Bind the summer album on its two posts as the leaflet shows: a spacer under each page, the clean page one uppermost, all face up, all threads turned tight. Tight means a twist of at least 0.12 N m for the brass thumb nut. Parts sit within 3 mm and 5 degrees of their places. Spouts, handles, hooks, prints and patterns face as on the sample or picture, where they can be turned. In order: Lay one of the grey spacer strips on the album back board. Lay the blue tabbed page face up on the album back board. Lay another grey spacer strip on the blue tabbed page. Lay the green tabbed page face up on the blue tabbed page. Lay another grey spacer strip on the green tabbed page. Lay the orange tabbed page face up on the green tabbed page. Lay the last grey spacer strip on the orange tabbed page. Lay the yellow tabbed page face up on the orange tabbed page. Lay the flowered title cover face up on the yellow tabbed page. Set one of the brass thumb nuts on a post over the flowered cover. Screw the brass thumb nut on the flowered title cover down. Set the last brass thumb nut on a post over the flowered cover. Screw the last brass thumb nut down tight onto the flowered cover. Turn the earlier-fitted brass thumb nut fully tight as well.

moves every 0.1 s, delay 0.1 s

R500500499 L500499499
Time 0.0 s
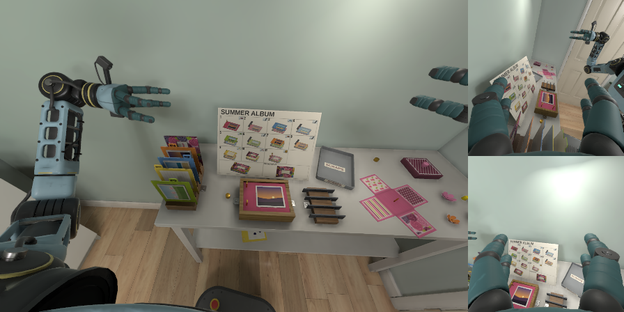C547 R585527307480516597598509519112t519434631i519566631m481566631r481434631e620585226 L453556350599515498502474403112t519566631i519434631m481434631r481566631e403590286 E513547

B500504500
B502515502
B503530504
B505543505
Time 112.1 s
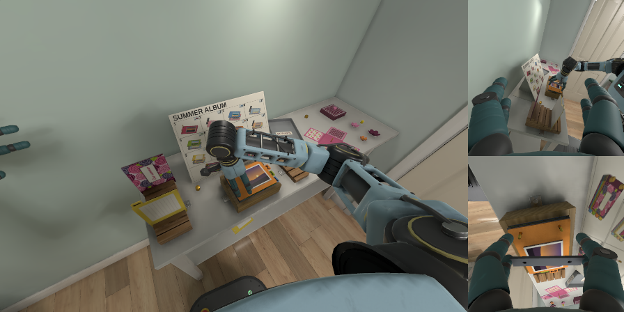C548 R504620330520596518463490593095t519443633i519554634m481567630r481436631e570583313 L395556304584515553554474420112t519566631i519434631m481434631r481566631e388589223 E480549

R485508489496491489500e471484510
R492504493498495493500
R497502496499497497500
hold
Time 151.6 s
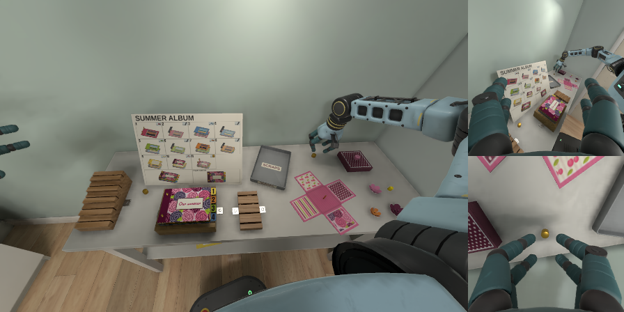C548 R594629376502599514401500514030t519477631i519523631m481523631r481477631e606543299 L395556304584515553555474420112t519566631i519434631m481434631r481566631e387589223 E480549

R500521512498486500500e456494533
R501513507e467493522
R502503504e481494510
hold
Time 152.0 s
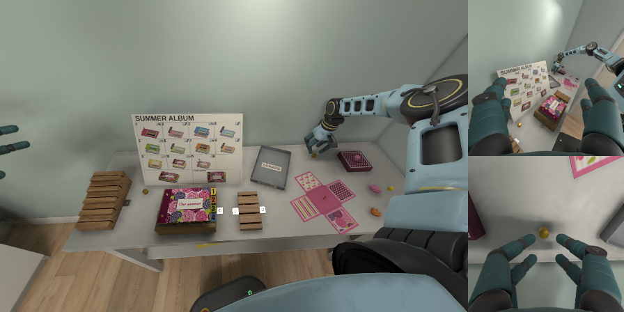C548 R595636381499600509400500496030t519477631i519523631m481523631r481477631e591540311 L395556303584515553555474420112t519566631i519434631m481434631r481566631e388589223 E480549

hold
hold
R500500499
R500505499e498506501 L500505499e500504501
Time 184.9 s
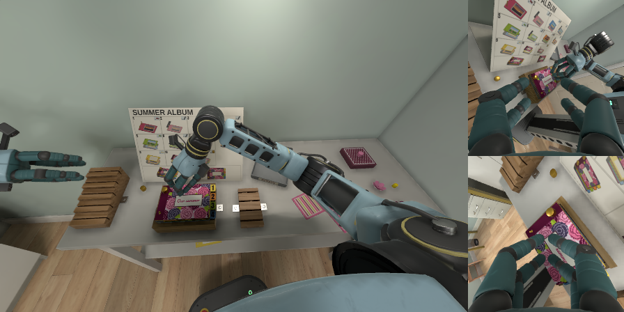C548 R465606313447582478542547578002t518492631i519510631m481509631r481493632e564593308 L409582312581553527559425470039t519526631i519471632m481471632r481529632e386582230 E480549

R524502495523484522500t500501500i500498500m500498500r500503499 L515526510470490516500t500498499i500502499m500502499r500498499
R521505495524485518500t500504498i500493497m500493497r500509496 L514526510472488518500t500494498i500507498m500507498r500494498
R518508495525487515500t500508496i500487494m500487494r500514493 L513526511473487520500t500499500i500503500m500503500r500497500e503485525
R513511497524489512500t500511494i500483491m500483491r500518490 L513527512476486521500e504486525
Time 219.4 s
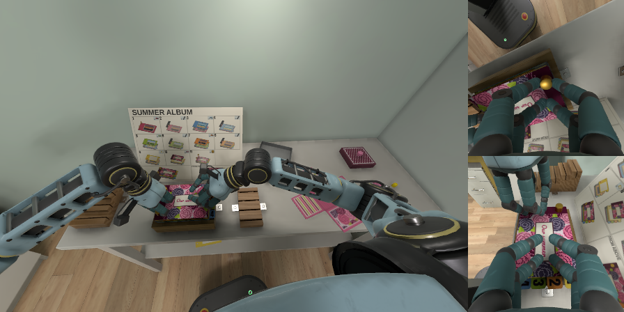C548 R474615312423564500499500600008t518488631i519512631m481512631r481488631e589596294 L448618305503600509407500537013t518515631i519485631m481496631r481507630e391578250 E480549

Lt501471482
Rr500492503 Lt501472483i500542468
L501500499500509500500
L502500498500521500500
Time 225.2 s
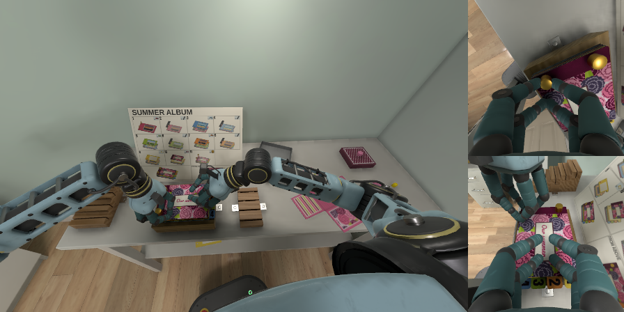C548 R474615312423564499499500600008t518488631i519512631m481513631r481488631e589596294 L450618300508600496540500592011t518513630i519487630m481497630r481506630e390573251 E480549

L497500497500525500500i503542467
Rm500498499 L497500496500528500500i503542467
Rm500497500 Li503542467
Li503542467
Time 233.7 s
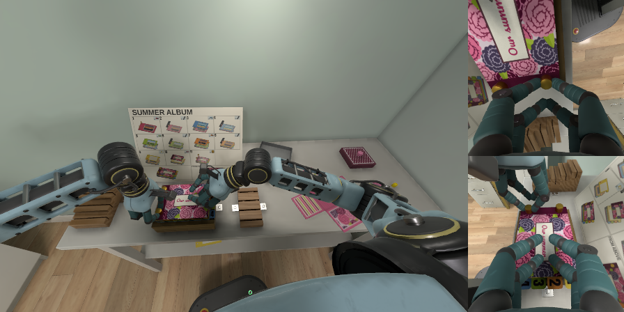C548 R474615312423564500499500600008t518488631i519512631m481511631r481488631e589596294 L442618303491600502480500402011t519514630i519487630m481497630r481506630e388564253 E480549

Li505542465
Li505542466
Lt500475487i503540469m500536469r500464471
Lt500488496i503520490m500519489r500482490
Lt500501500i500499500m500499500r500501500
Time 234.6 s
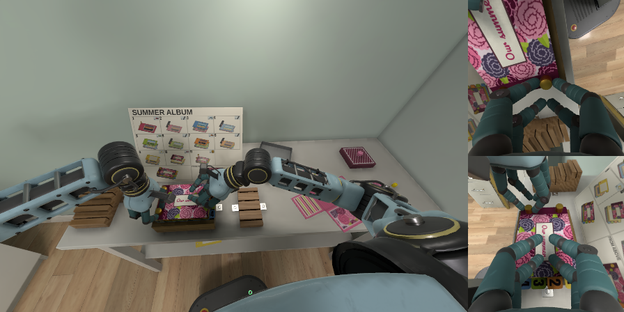C548 R474615312423564500499500600008t518488631i519512631m481511631r481488631e589596294 L442618303491600502476500403021t518519631i519482630m481490631r481512630e388564253 E480549

Lt500504500i500491500r500509500
Lt500499500i500492501m500494500
L500501499500490500500i500494501
Rm500499500 L499501497500476500500
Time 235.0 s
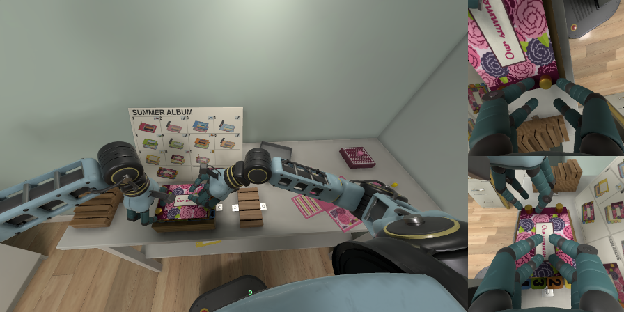C548 R474615312423564500499499600008t518488631i519512631m481511631r481488631e589596294 L442618302491600502476500403032t518522631i519475630m481479631r481520631e388564253 E480549

L500501494500457500500r500501501
L500501492500443500500
L502501491500434500500i500498501
L503501491500430501500i500499501
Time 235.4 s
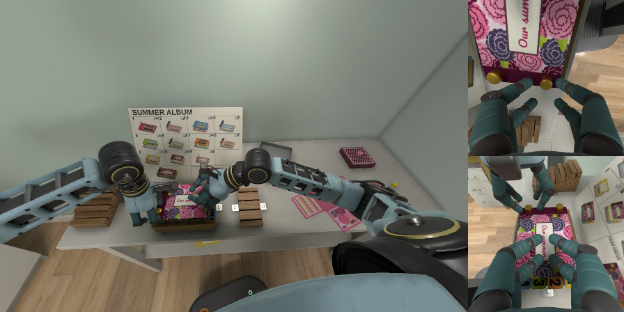C548 R474615312423564500499500600008t518488631i519512631m481512631r481488631e589596294 L442618300492600497536500407033t518522631i519472631m481478631r481521631e389566253 E480549

L506501492500429501500i500503501
L507501493500429500500i500504500e502505500
L509501496500429500500t500500501i500506500
L509501498500429500500t500498500i500506498m500506498r500494498
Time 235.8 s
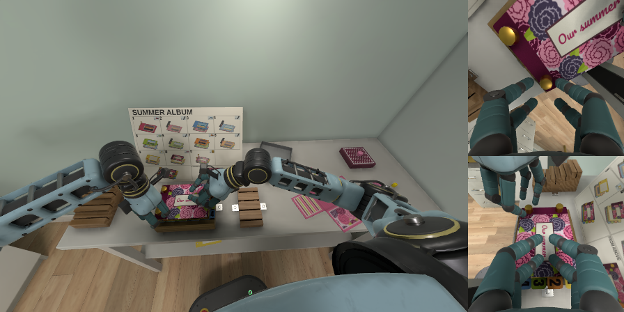C548 R474615312423564500499499600008t518488631i519512631m481512631r481489631e589596294 L444618298496600492590500455030t518521630i519475631m481478631r481522631e389568253 E480549

L508501499500435500500t500500501i500503500m500500499r500500499
L507501500500445500500m500499500r500501500
L504501501500463500500t501502501
L502501501500480500500
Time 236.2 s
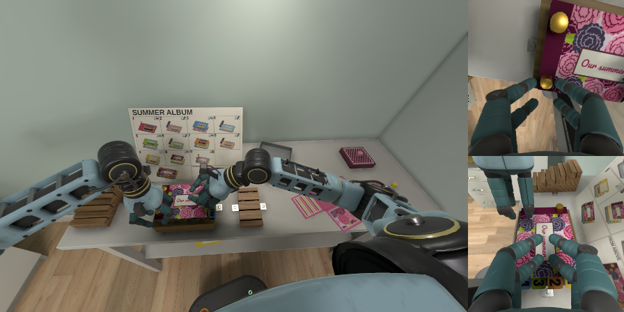C548 R474615312423564500499499600008t518488631i519512631m481512631r481489631e589596294 L447618297502600491596500527026t518521631i519478631m481479630r481521631e389570252 E480549

Lt501502500
hold
hold
Lt500499501i500503500m500501501r500498500
Lt500496500i500506500m500504500r500495500
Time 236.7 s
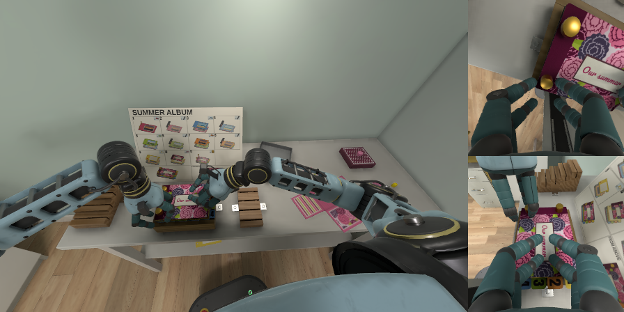C548 R474615312423564500499499600008t518488631i519512631m481512631r481489631e589596294 L448618297503600492593500538026t519521631i519479631m481479631r481521631e389571252 E480549

Rr500504500 L500501500t500495500
Lt500494500i500506500m500505500r500495500
Lt500495500i500506500m500505500r500495500
Lt500495500i500501500m500505500r500495500
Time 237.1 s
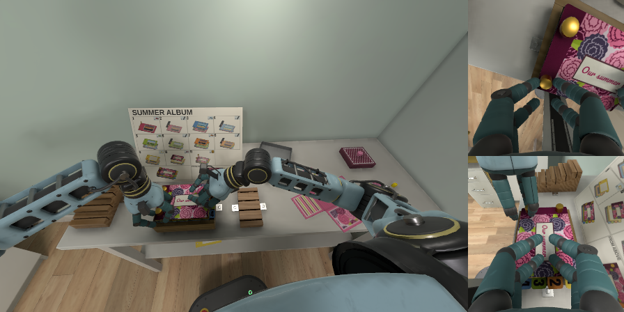C548 R474615312423564499499500600008t518488631i519512631m481512631r481489631e589596294 L448618298503600492593500538017t519517631i519484632m481484631r481515631e389571252 E480549

Rm500498500r500503499 Lt500499500m500505500r500495500
Lm500505500r500495500
Lm500505500r500495500
Rr500503499 Lm500505500r500495500
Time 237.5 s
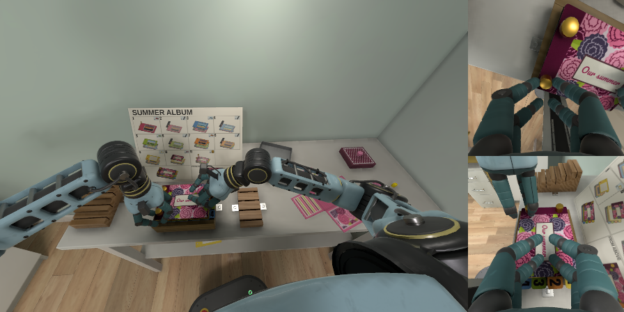C548 R474615312423564499499500600008t518488631i519512631m481512631r481489631e589596294 L448618298503600492593500538017t519516631i519484632m481490631r481509631e389571252 E480549

Lm500505500r500495500
Rr500503499 Lm500505500
Lt500490496i500515494m500512494r500488494
Lt500479490i500532483m500527482r500472481
Lt500470482i500543469m500538467r500461466
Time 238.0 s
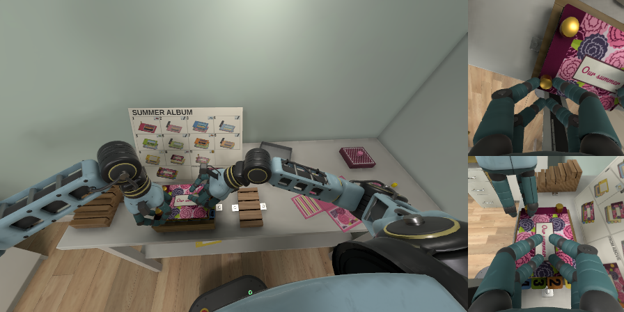C548 R474615312423564500499500600008t518488631i519512631m481511631r481488631e589596294 L448618298503600492593500538014t519515631i519485631m481494631r481505631e389571252 E480549

Lt500470482i500543467m500538466r500461465
hold
L499500499500507500500r500462466
L497500499500516500500m500537467
L496500498500524500500
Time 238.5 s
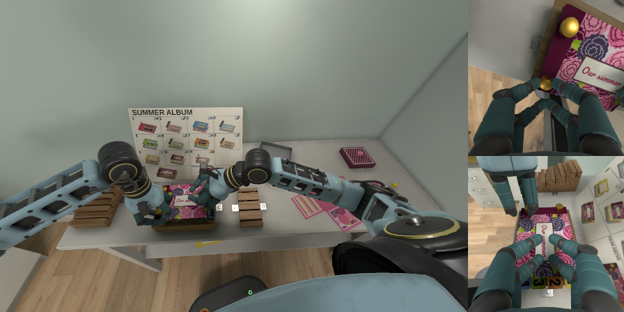C548 R474615312423564500499500600008t518488631i519512631m481511631r481488631e589596294 L448619297503600491594500534011t519514630i519486631m481495630r481504630e389570252 E480549

L495500499500526500500
L496500499500521500500
hold
hold
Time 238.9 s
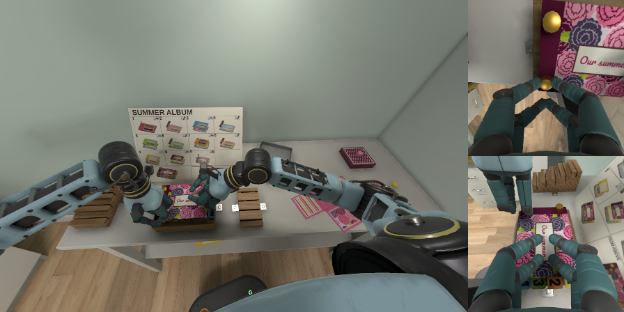C548 R474615312423563500499499600008t518488631i519512631m481511631r481488631e589596294 L447619297500600491600500507010t520513630i519487631m481495630r481504630e389570252 E480549

Rm500499500
hold
L499500500500501500500
L498500499500510500500
L496500499500522500500
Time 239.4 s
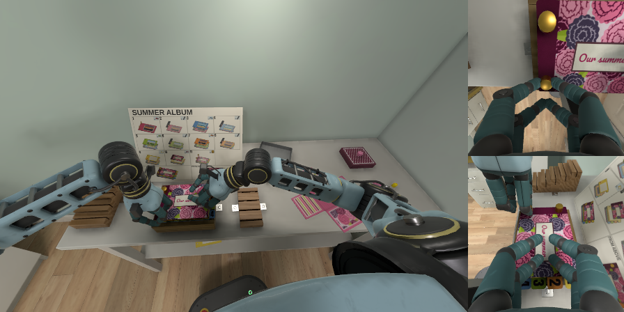C548 R474615312423563500499499600008t518488631i519512631m481511631r481488631e589596294 L447619297500600491600500504010t520513629i519487631m481495630r481504630e389570252 E480549

L496500499499524500500
L497500499499517500500
L499500498t497472484i501542467
hold
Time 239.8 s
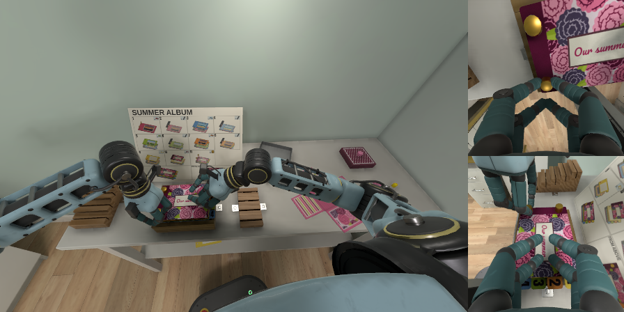C548 R474615312423563499499500600008t518488631i519512631m481511631r481488631e589596293 L445619297498600491598501482010t520513629i519487631m481495630r481504630e389569252 E480549

Rm500500501r500504499
Lt499475486i501539471m500535471r500464470
Lt499488495i501520490m500518489r500482489
Lt500501500i500499500m500499500r500501500
Rm500501500 Lt500503500i500497500m500497500r500503500
Lt500504500i500496500m500496500r500504500
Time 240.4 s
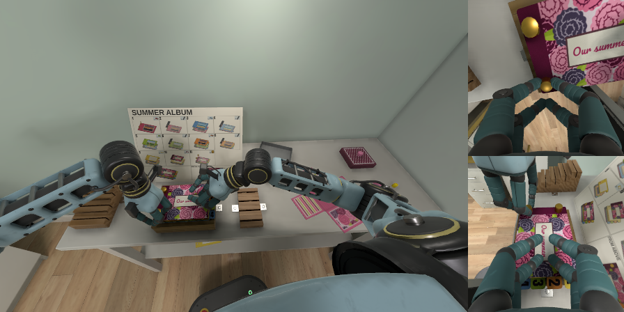C548 R474615312423563499499500600008t518488631i519512631m481511631r481488631e589596293 L446619297498600491598501481013t520514630i519485631m481493630r481506631e389569252 E480549

Rr500504499 Lt499509501i500493500m500487500r500514500
Lt499511501i500492499m500487500
Rm500500501 Lt499511501i500496500r500511500
Lt499509501m500494500
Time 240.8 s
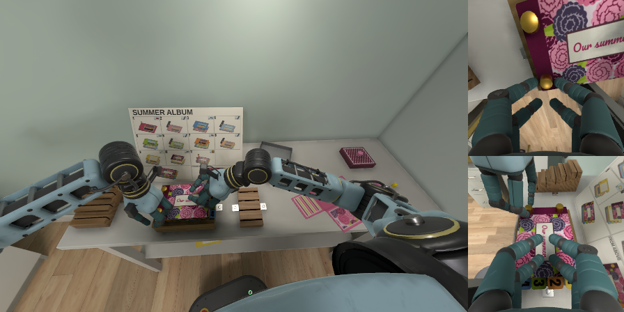C548 R474615312423564500499499600008t518488631i519512631m481512631r481489631e589596294 L446618297498600491598500480029t519523630i519478631m481482630r481518631e389569252 E480549

L500498500t499507501
L500494500500499500500t499505501
L501490500500491500500t499503501
Rr500503500 L503486501500480500500t500494500
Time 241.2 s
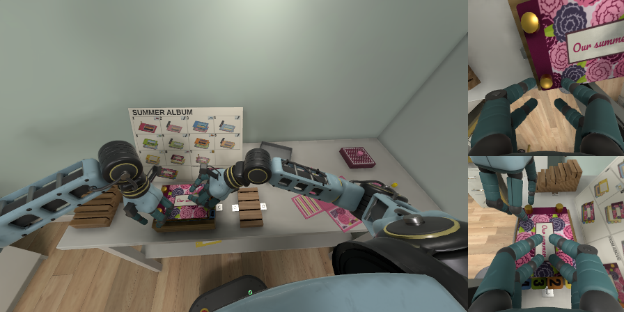C548 R474615312423564500499499600008t518488631i519512631m481512631r481489631e589596294 L445618297498600491598500481037t518530631i519478631m481478631r481522631e389569252 E480549

L505487503500465500500t501491500
Rr500502500 L506489506500453500500
L507493512500445500500
L507497518500442500500t500499500
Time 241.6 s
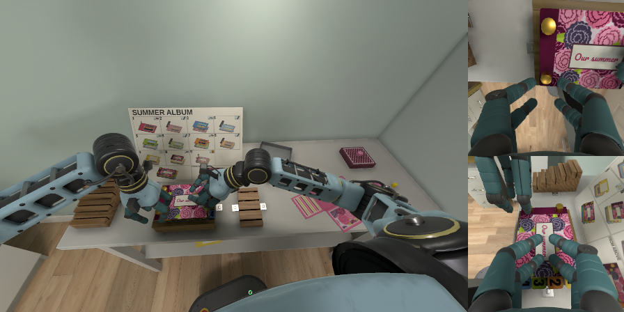C548 R474615312423564500499500600008t518488631i519512631m481512631r481489631e589596294 L447613298501600491599500515030t519523631i519478631m481478631r481522631e390568253 E480549

L506499523500442500500
L504500527500442500500
L503500529501442500500
Rr500501499 L502500530501441500500
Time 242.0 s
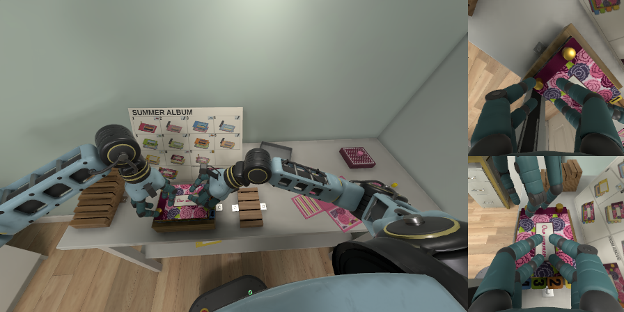C548 R474615312423564500499500600008t518488631i519512631m481512631r481489631e589596294 L449613305507600493566501575029t519522631i519478631m481478631r481522631e392569256 E480549

Rm500500501 L501500529501441500500
L500499529501441500500
L498500526501441500500
L497503522501442500500
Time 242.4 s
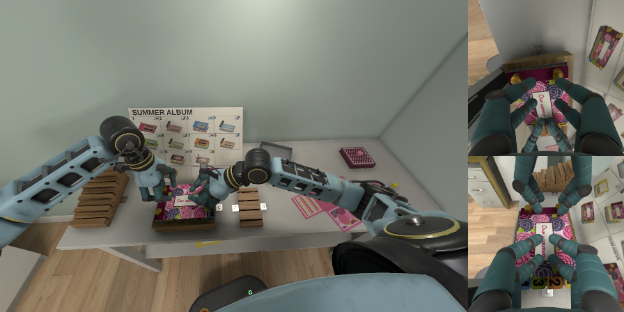C548 R474615312423564500499499600008t518488631i519512631m481511631r481488631e589596294 L450613316509600500501500600029t519522631i519478631m481478631r481522631e395570259 E480549

L495507516500442500500
L495510511500442500500
Rr500502500 L494511506500441500500
Rm500502501 L493511504501441500500
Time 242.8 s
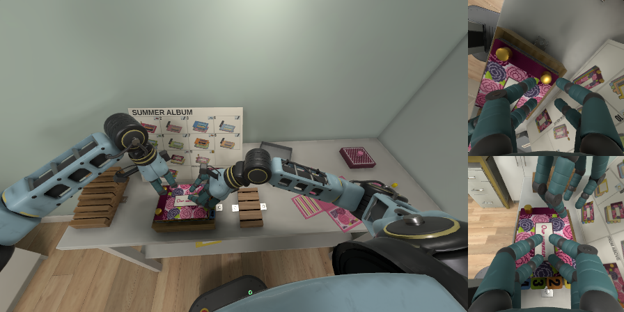C548 R474615312423564500499499600008t518488631i519512631m481511631r481488631e589596293 L449615323507600506430500571029t519522631i519478631m481478631r481522631e398573260 E480549

L493509503501447500500
Rr500502500 L494508502501455500500
L496505501500470500500
L498503500500484500500
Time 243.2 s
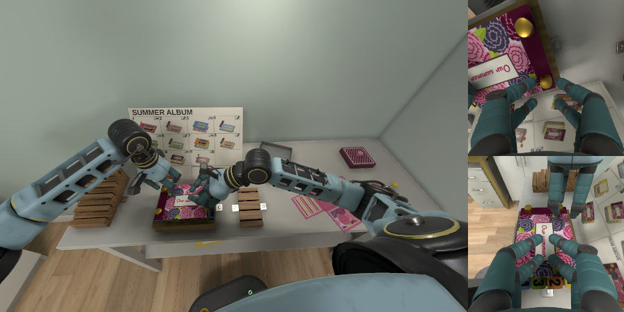C548 R474615312423564500499499600008t518488631i519512631m481511631r481489631e589596294 L446618324502600510403500523029t519522631i519478631m481478631r481522631e398575260 E480549

hold
hold
hold
Lt500495500i500504501m500504501r500496501
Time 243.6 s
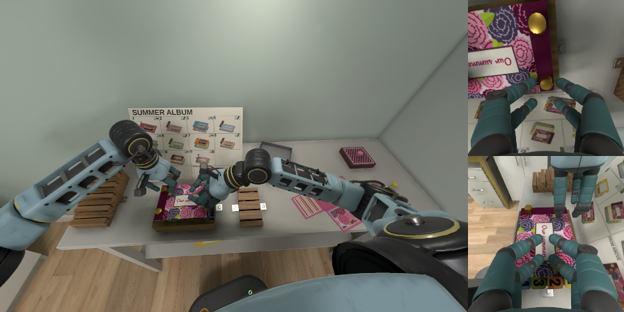C548 R474615312423564500499499600008t518488631i519512631m481512631r481489631e589596294 L446618324501600510400500509028t519522631i519478631m481478631r481522631e399576260 E480549

L499500500
Rr500501500 Lt500495500i500504500m500504500r500495500
Lt500495500i500506500m500505500r500494500
Lt500495500i500506500m500506500r500494500
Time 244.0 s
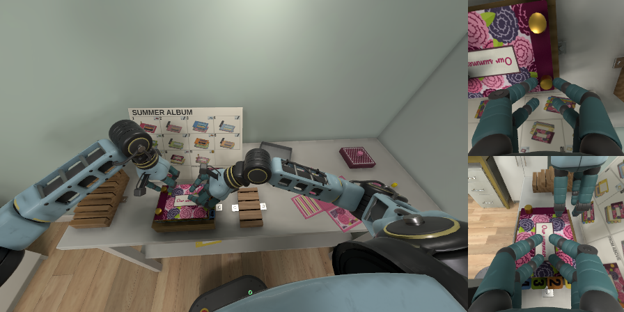C548 R474615312423563500499499600008t518488631i519512631m481511631r481489631e589596294 L446618324501600510400500509019t519517631i519481631m481482631r481517631e399576260 E480549

Lt500499500i500506500r500494500
Li500506500m500505500r500494500
Li500502499m500505499r500494499
Lt500500499m500505500r500494500
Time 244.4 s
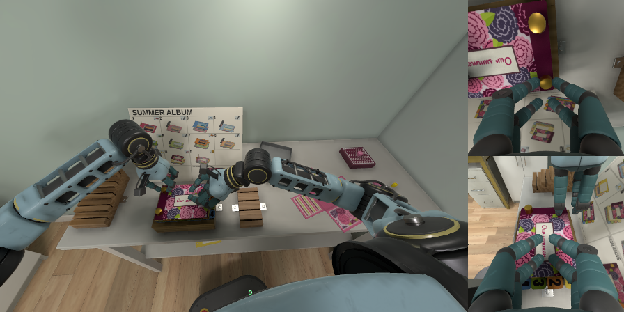C548 R474615312423563500499499600008t518488631i519512631m481512631r481489631e589596294 L446618324501600510400500509017t519517632i519484632m481489631r481510631e398576260 E480549

Lm500505500r500495500
Rr500501500 Lm500504500r500496500
Rr500501500 Lt500498500i500503499m500502499r500497499
Rr500501500 Lt500486494i500522490m500520489r500480488
Rr500499500 Lt500475487i500537478m500534475r500466474
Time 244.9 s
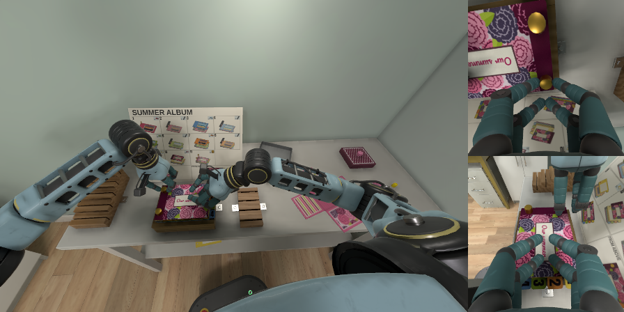C548 R474615312423563500499499600008t518488631i519512631m481511631r481489631e589596294 L446618324501600510400500509016t519516631i519484631m481492631r481505631e398576260 E480549

Rr500499500 Lt500471482i500543468m500540466r500461464
Rr500499500 Lt500472483r500462465
Rm500502501r500500501 L500500500500504500500r500462466
L502500500500517500500t500476487i500538474m500535472r500465471
L504500499500531501500t500481491i500531482m500529480r500471480
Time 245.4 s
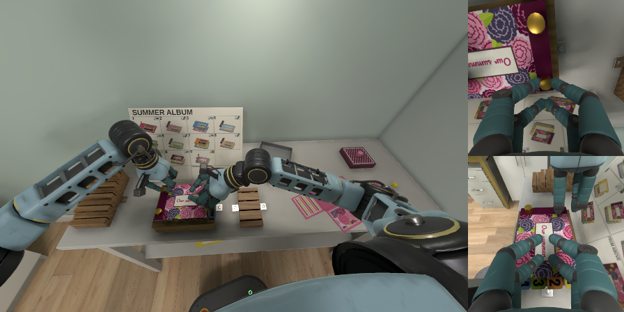C548 R474615312423564500499499600008t518488631i519512631m481511631r481488631e589596294 L446618324501600510401500510011t519513630i519486630m481494630r481503630e398576260 E480549

L505500498500540501500t500487495i500524488m500521487r500479487
L505500497500543500500t499486494i500525487m500523486r500477486
L505500496500544500500t499482491i500529483m500527482r500473481
L504500495500544500500t499479489i500533479m500531478r500469477
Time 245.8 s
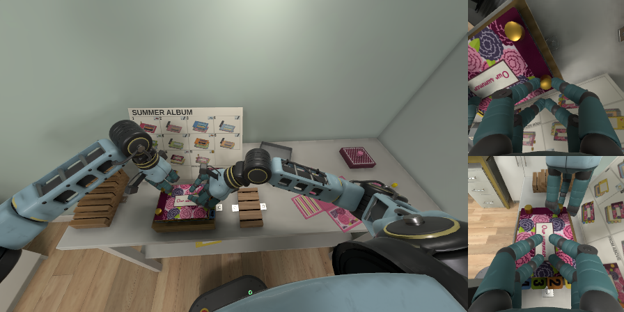C548 R474615312423563499499500600008t518488631i519512631m481512631r481489631e589596294 L448618324505600508416500555012t519514630i519486630m481494630r481504630e398574260 E480549

Rr500499500 L504500495500544500500t499477488i500535477m500533475r500467474
L503500494500544500500t499476487i500538474m500535472r500465471
L502500494500544500500t499473484i500540470m500538468r500462467
L501500494500544500500i500541470m500538467r500462466
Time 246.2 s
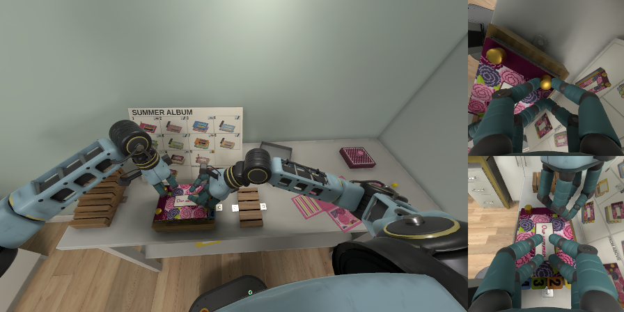C548 R474615312423563500499500600008t518488631i519512631m481511631r481489631e589596294 L449618322509600504455500589011t519513630i519486630m481494630r481504630e397573260 E480549

L501500493500544500500
Rm500502502 L500500493500544500500t500473484
L499500493501544500500i500541469
Rm500503502 L498499493501544500500
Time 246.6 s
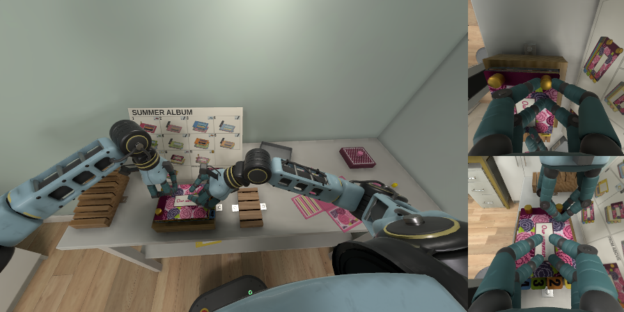C548 R474615312423563500499499600008t518488631i519512631m481511631r481488631e589596293 L450619319510600499506501600011t519513630i519487630m481494630r481503630e397571261 E480549

Rr500500501 L497499494501544500500
L497500495500540500500
L498500496500527500500
hold
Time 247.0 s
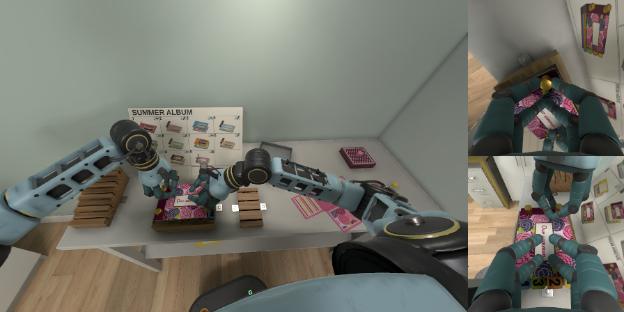C548 R474615312423563500499499600008t518488631i519512631m481511631r481489631e589596294 L449619318508600495553500585011t519513630i519487630m481494630r481503630e397570261 E480549

hold
hold
L498499498500517500500
Rm500504501 L497499496500531500500
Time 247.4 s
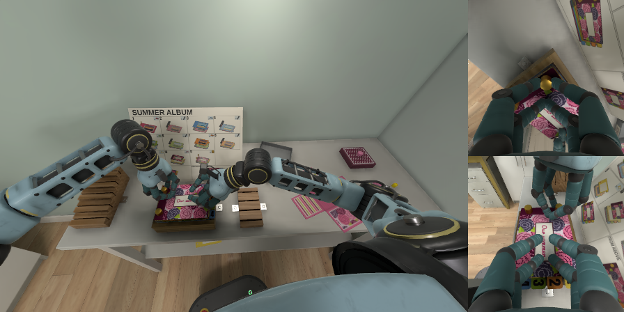C548 R474615312423564500499500600008t518488631i519512631m481511631r481489631e589596293 L449619317508600494558500581011t519513630i519487630m481494630r481503630e397570261 E480549

L497499496500530500500
hold
hold
hold
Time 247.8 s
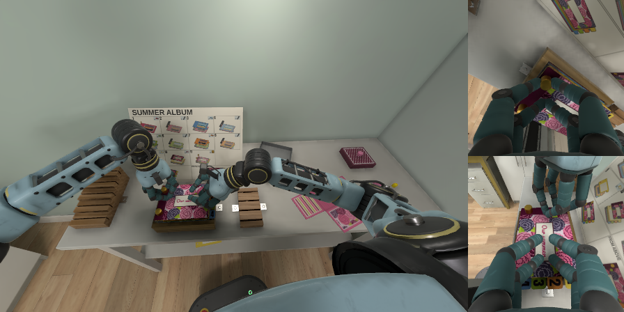C548 R474615312423564499499500600008t518488631i519512631m481511631r481489631e589596293 L448619316506600492579500561010t520513629i519487630m481494630r481503630e397569261 E480549

hold
L498499498500517500500
L495499497500533500500
L494499497500546500500
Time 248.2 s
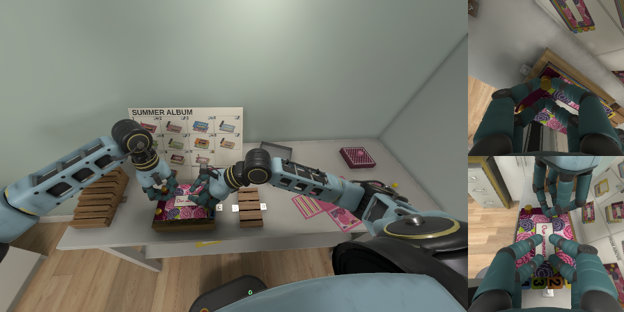C548 R474615312423564499499500600008t518488631i519512631m481512631r481489631e589596293 L448619316505600492585500553010t520513629i519487630m481494630r481503630e397569261 E480549

Rr500499501 L493499497500549500500
L492500498500550500500
Rr500498501 L492500499500551500500
L492500500500551500500
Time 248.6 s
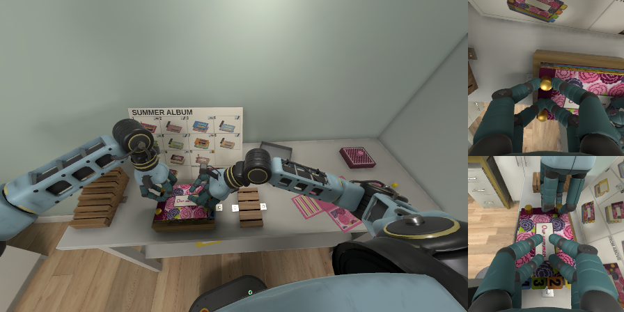C548 R474615312423563499499500600008t518488631i519512631m481512631r481489631e589596293 L445619315500600490600500498010t520513629i519487630m481494630r481503630e397567262 E480549

L493500501500548500500
L495500501500533500500
Rm500503502 L497500501500518500500i501541468
Li501542468
